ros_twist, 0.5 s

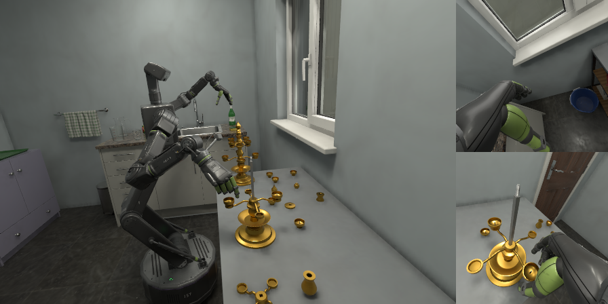R 184 -656 201, 32 11 -94, 26 -96 -2, 42, tips 15 8 125, 15 85 126, 6 44 74, -10 40 66, -21 39 60. L 527 254 450, -9 -3 -100, -100 -3 10, 96, tips 15 12 123, 21 -106 124, 4 -106 125, -13 -107 122, -28 -104 102. Base. Camera -72 -1361 572, 33 90 -28, 93 -37 -8

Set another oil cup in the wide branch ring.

right_twist: {linear: {x: 0.039, y: 0.021, z: 0.028}, angular: {x: 0.00, y: 0.00, z: 0.03}}
right_gripper: {position: 0.042}
right_thumb: {thumb_x: 0.000, thumb_y: 0.000, thumb_z: 0.000}
right_index: {index_x: 0.000, index_y: 0.000, index_z: 0.000}
right_middle: {middle_x: 0.000, middle_y: 0.000, middle_z: 0.000}
right_ring: {ring_x: 0.000, ring_y: 0.000, ring_z: 0.000}
right_little: {little_x: 0.000, little_y: 0.000, little_z: 0.000}
left_twist: {linear: {x: 0.001, y: 0.000, z: 0.000}, angular: {x: 0.00, y: 0.00, z: 0.00}}
left_gripper: {position: 0.096}
left_thumb: {thumb_x: 0.000, thumb_y: 0.000, thumb_z: 0.000}
left_index: {index_x: 0.000, index_y: 0.000, index_z: 0.000}
left_middle: {middle_x: 0.000, middle_y: 0.000, middle_z: 0.000}
left_ring: {ring_x: 0.000, ring_y: 0.000, ring_z: 0.000}
left_little: {little_x: 0.000, little_y: 0.000, little_z: 0.000}
cmd_vel: {linear: {x: 0.000, y: 0.000}, angular: {z: 0.000}}
